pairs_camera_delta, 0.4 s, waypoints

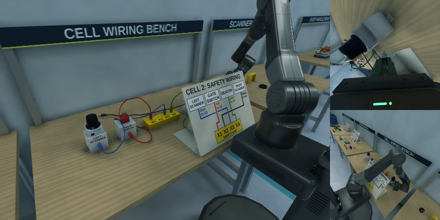R 350 -105 1064, -63 78 2, 77 61 18, 13. Base. Camera 553, 2 -86 -51

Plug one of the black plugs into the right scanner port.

position x=-16 y=+46 z=+15 rotation rx=+17.8 ry=-17.8 rz=+10.4 grip=-13 | base forward=+0 left=+0 turn_left=+0.0
